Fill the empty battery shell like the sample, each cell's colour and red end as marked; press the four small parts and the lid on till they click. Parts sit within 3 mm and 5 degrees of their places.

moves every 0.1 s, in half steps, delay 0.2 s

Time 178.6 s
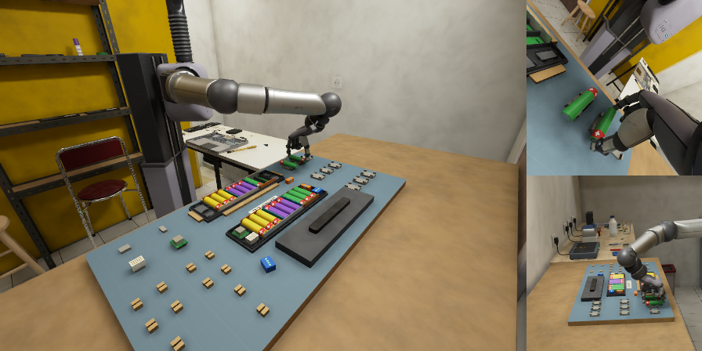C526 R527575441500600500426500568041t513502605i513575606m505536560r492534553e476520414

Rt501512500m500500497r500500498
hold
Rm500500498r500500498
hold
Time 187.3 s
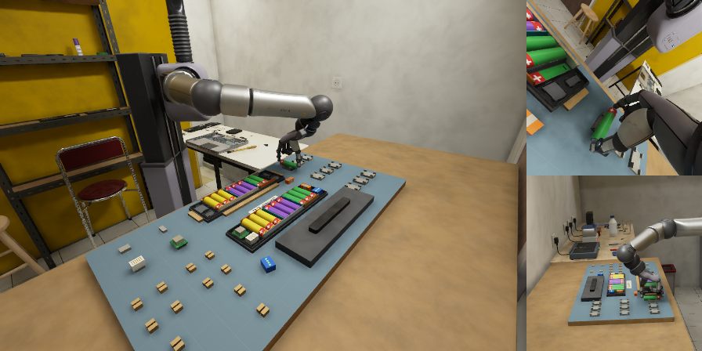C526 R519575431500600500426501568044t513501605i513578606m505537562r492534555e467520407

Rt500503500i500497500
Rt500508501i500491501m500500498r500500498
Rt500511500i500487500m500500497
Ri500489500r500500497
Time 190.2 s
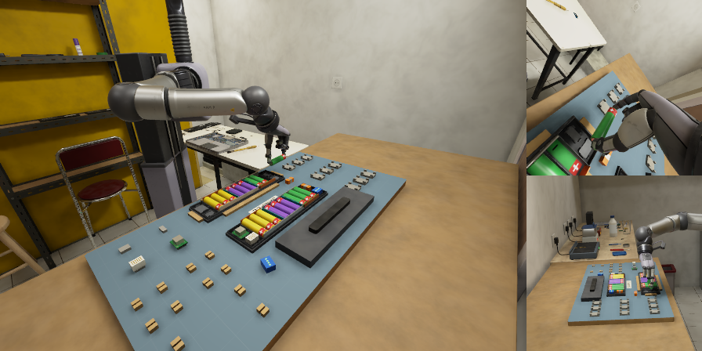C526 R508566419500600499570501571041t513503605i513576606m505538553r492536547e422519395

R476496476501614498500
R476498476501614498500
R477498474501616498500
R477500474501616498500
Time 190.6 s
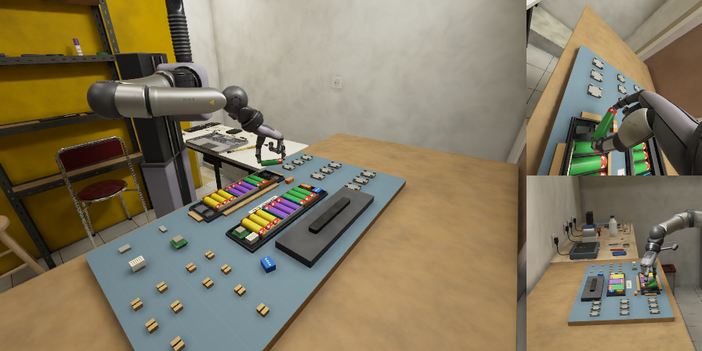C526 R504566415500600499599501517041t513503605i513576606m505538553r492536547e410517397

R480504474500610497500
R482508478500598497500
R488512483500576497500
R491514488498554499500
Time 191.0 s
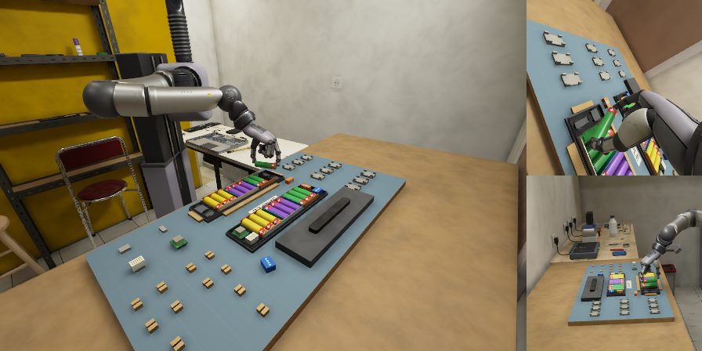C526 R500567412499600500593501464041t513503605i513576606m505538553r492536547e407517398

R495516494
R498518499500514500500
hold
R500508503500502500500
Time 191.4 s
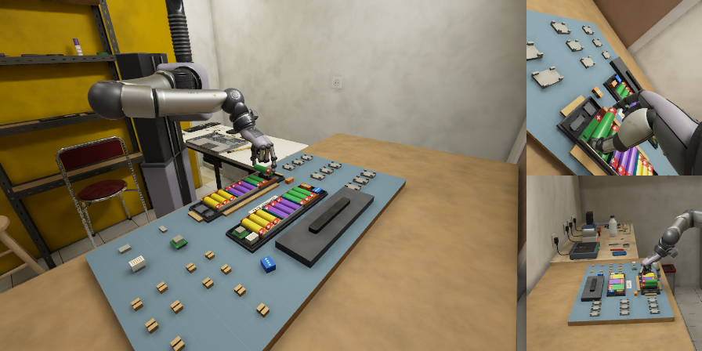C526 R499569409500600500574500433041t513503605i513576606m505538553r492536547e410517397

hold
hold
hold
hold
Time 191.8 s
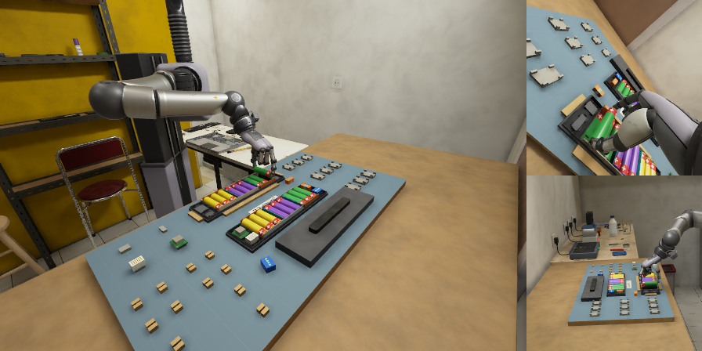C526 R499571409500600500573500432041t513503605i513576606m505538553r492536547e411517397

hold
hold
hold
R503498502
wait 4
R499500504
R501502506502502501500
R501506506
R499510504
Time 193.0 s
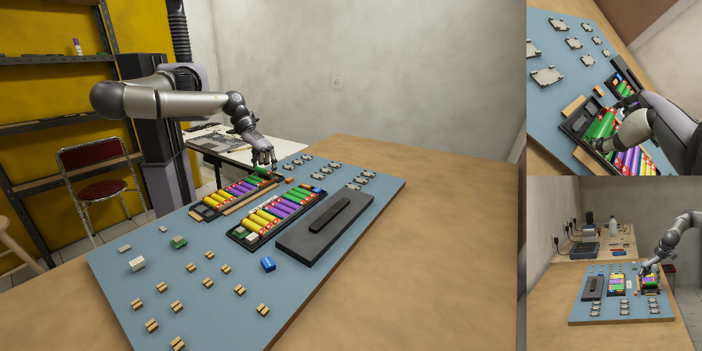C526 R499571409500600500573500432041t513503605i513576606m505538553r492536547e411517397

R500512503
R500514503
R500512503
R500510503
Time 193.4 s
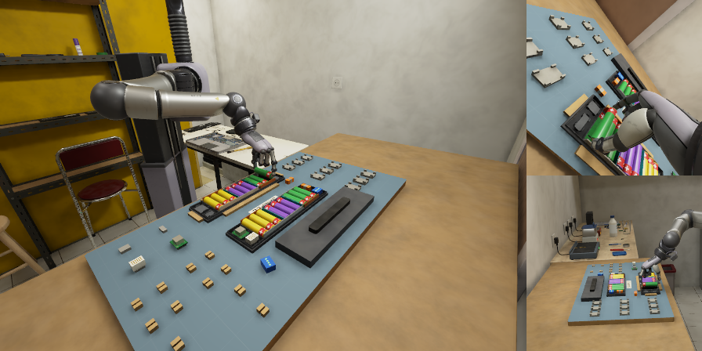C526 R499572410500600501573501432041t513503605i513576606m505538553r492536547e412518397

R499506502
hold
hold
hold
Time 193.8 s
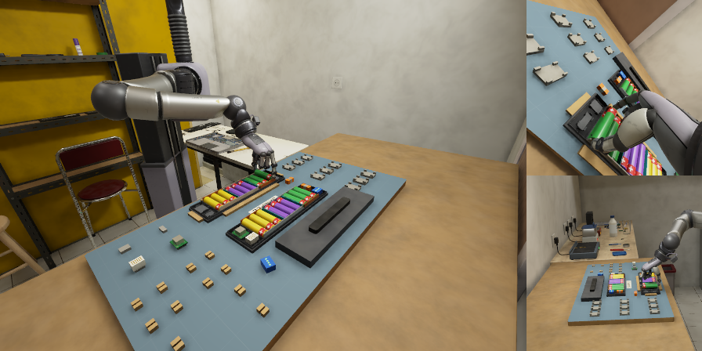C526 R499574410500600501573501432041t513503605i513576606m505538553r492536547e412518397

Rt500508500i501492500
Rt500503500i500497500
Rt500499500i500501500
Rt500498500i500502500
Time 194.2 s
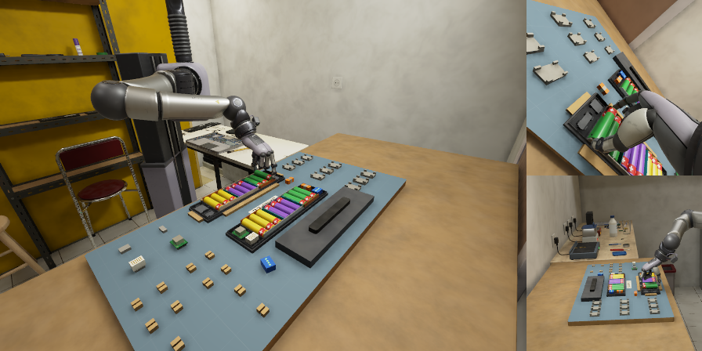C526 R499574410500600501573501432041t512503605i513576606m505538553r492536547e412518397

Rt500497500i500503500
hold
Rt500497500m500499502r500499502
Rm500500505r500499504
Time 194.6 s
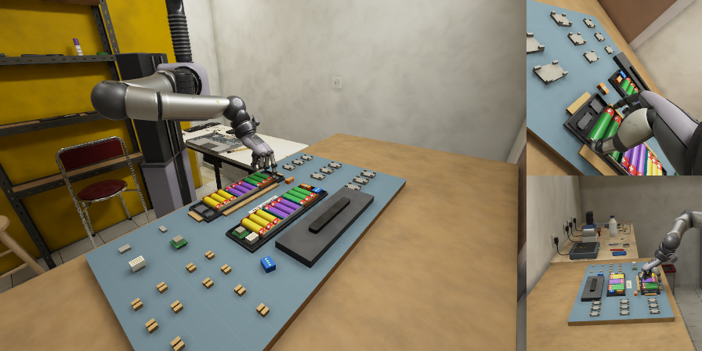C526 R499574410500600501573501432045t512501604i513579606m505538553r492536547e412518397

R502498501t501505500i500497500m500499509r500498508
R502488501t501512500i500489500
R502478501t500512500i500489500
R504470501498492499500t500511500i500490500
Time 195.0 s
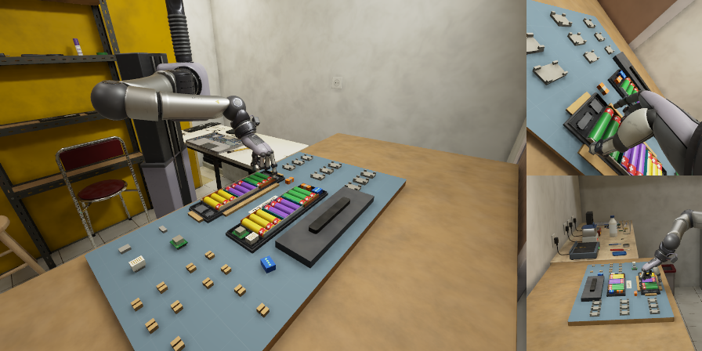C526 R499574410500600501573501432048t512498604i513580606m505537556r492535550e412518397

R509466502500480500500t500501500i500499500
R518470499500458500500t500505500i500495500m500500499r500500499
R527474498500436500500t500502500m500500501r500501500
R536482495500414500500t500503500m500500501
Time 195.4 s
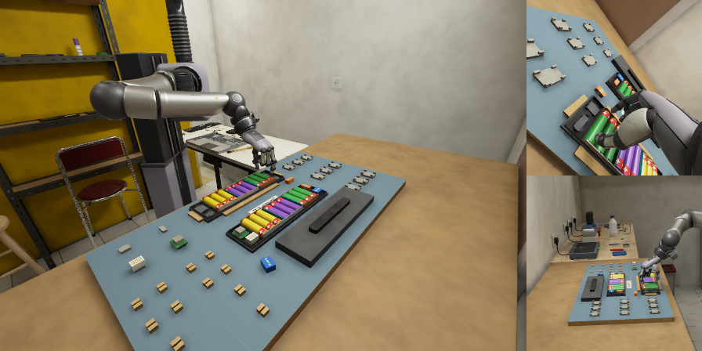C526 R499571410500600500575500434028t513512605i513568606m505536562r492533555e411518397

R541488493498400499500t500502500i500496500
R547492491500392497500t500507499i500492499m500500498r500500499
R547496491500388497500t500501500i500500499m500500499r500499500
R550498491500386497500i500502500m500500501
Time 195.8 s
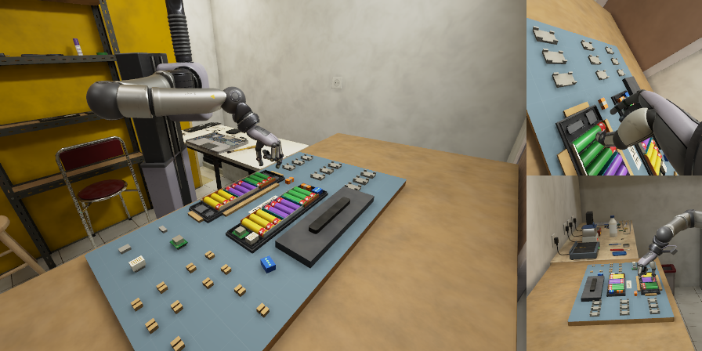C526 R504568409498600501595502469023t513514605i513563606m505536563r492534555e409518398

R549502492500386497500m500500501r500500501
R548508494501392496500
R541514496501402496500
R531518499501424496500
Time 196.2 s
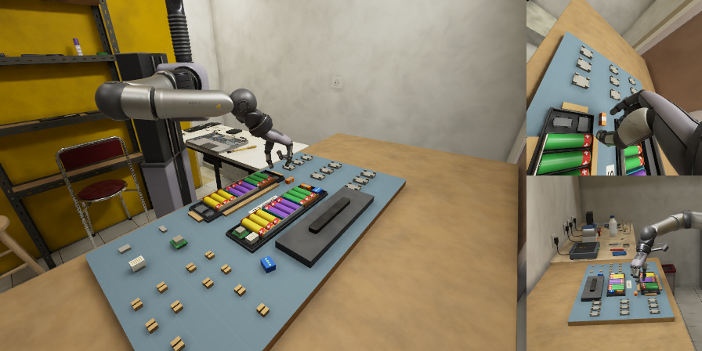C526 R511568407498600500596502529021t513516605i513563605m505536562r492534555e416518396

R523520500500446497500
hold
R504508501498484499500
hold
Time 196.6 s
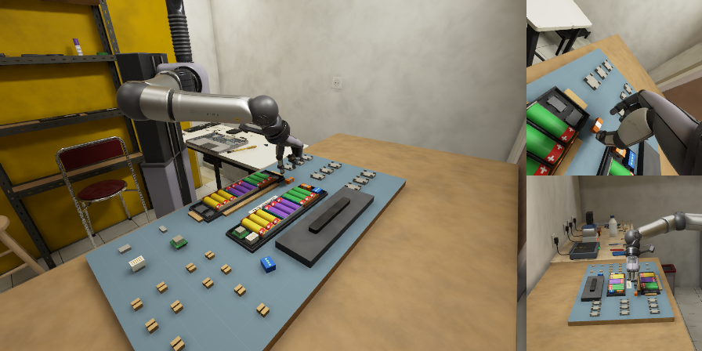C526 R517570406500600500573500568022t513516605i513563605m505536562r492534556e429518395

R499500502500498500500
hold
hold
R499510504
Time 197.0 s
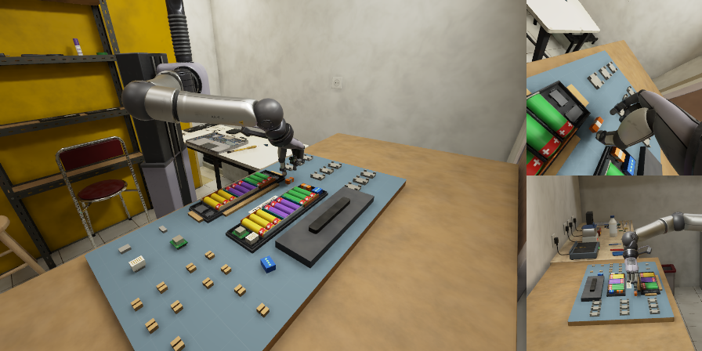C526 R518572406500600500569500573022t513516605i513563605m505536562r492534556e431518395

R498522506500502500500
R498534506
R499536504500502500500
R500528503
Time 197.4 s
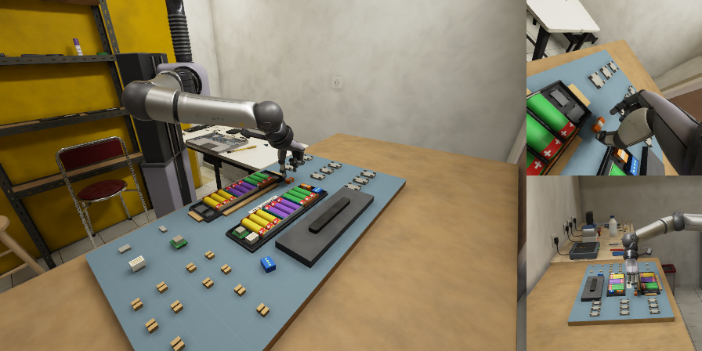C526 R517574406500600500569500572022t513516605i513563605m505536562r492534556e431518395

R499520502
hold
hold
hold
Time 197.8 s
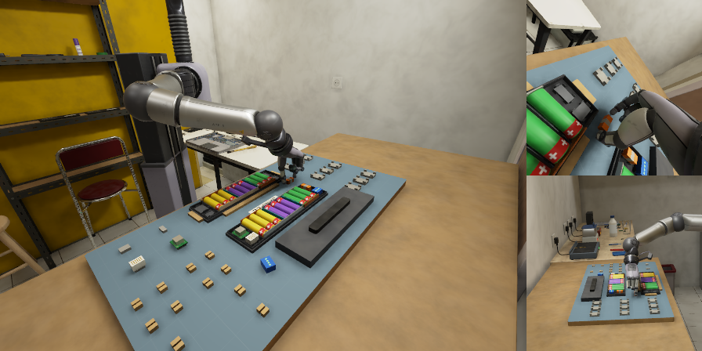C526 R517578406500600500570500572022t513516605i513563605m505536562r492534556e431519395

Rt500505500i500496500
Rt500506500i500495500
Rt500506500i500495500
Rt500505500i500494500
Rt500505500i500494500
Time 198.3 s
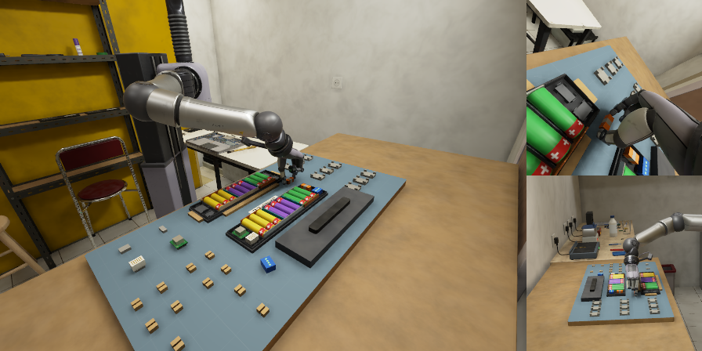C526 R517579406500600500570500572017t513519605i513560606m505536562r492534556e431519395

Rt500502499i500497499
Rt500506498i501493498m500500499r500500498
Rt501511497i502489497m500500497
Rt501512497r500500497
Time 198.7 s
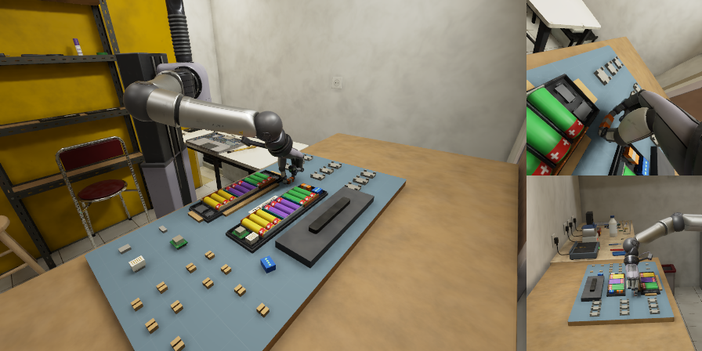C526 R517579406500600500570500572013t513521605i513557606m505536562r492534556e431519395

Rt501512497i501489497m500500497
Rm500500497r500500498
Rr500500498
Rm500500497r500500498
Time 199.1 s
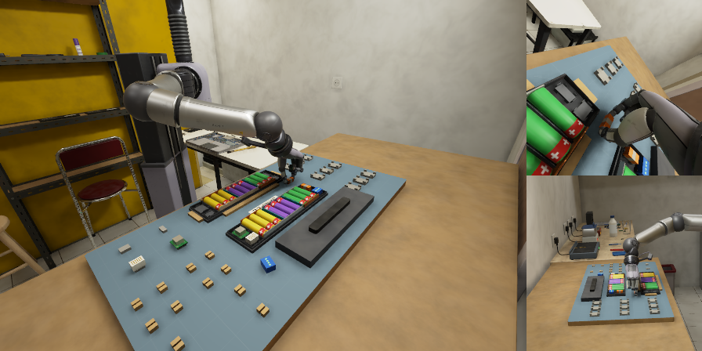C526 R517579406500600500570500572011t513522604i513556605m506536559r492534553e431519395

hold
Rm500500497r500500498
R500496503
R500488503
R500476503m500501499r500501498
R496460505500492500500
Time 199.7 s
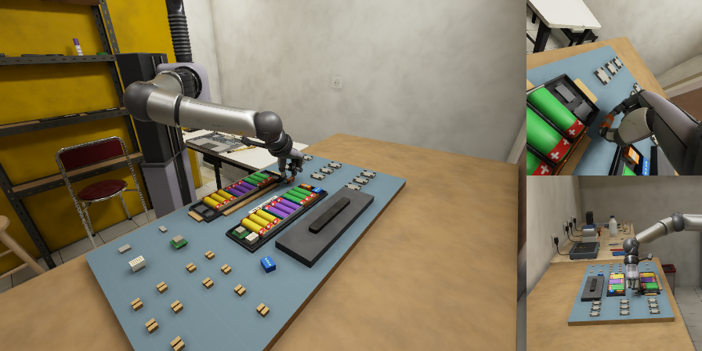C526 R517579406500600500570500572011t513522604i513556605m506537554r492534549e431519395

R492448507500480500500
R484446511500458500500
R477454517499436502500r500501499
R468466521500414500500
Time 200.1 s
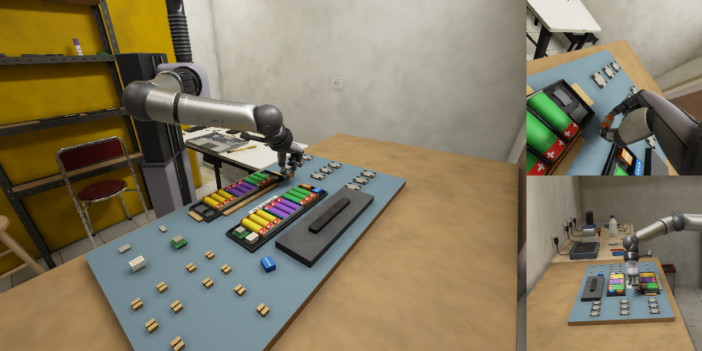C526 R517575407500600500568500573012t513522604i513556605m506537553r492535548e431518395

R463478525500398500500
R459488527500388500500
R458494528500384500500
R457498530500382500500
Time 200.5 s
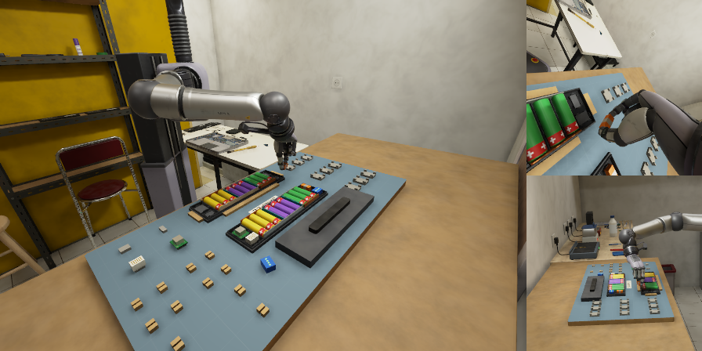C526 R513568409500600500533500595012t513522604i513556605m506537553r492536547e435517396

R458502528500384500500
R461508528500392500500
R464514523500404500500
R472518519502426501500
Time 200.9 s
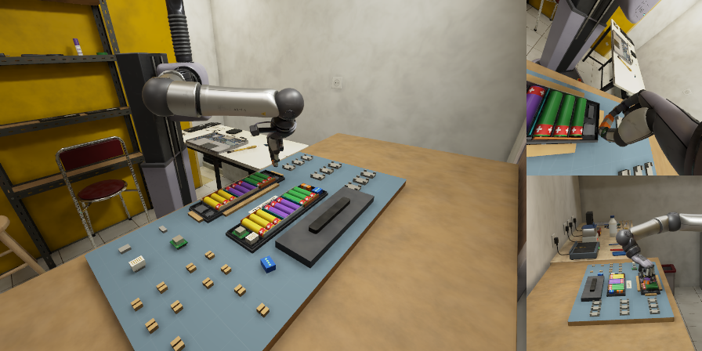C526 R507567413501600500478500598012t513522604i513556605m506537553r492536547e443517397

R479522514500446503500
R488522509499470502500
R494522505
hold
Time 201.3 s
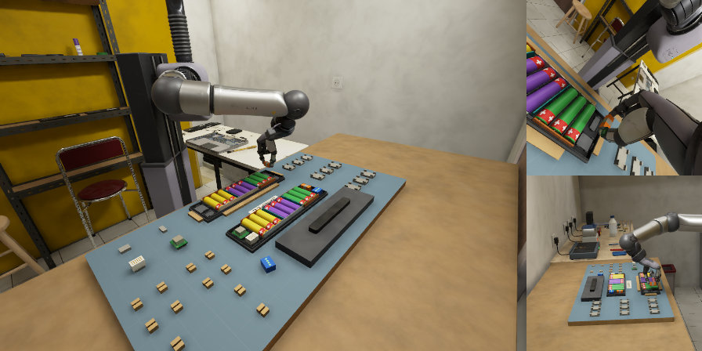C526 R501570417500600500431500572012t513522604i513556605m506537553r492536547e447516398

R499508502500498500500
hold
hold
hold
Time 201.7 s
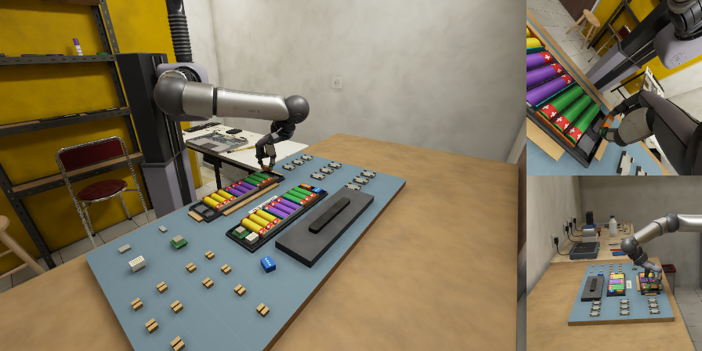C526 R501573417500600500427500568012t513522604i513556605m506537553r492536547e448517398

R499500502499502502500
R499502502498504503500
R499506502
R500510503
R500512503
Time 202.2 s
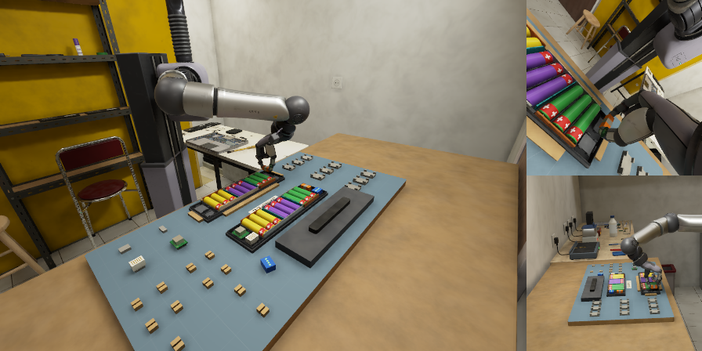C526 R501573417500600500427500568012t513522604i513556605m506537553r492536547e448517398

R500514503
R499512502
R499510502
hold
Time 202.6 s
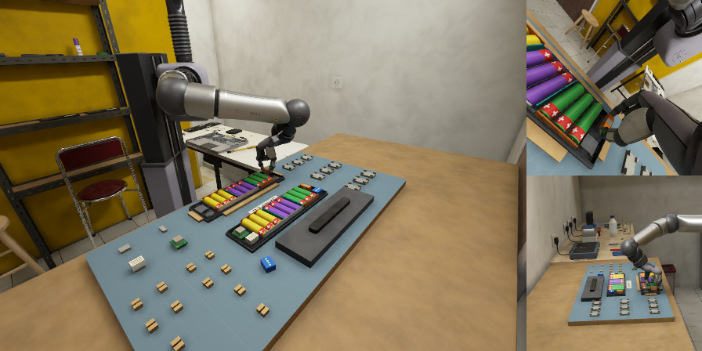C526 R501575417498600499428499569012t513522604i513556605m506537553r492536547e449517398

hold
hold
hold
Rt500506499i501494499
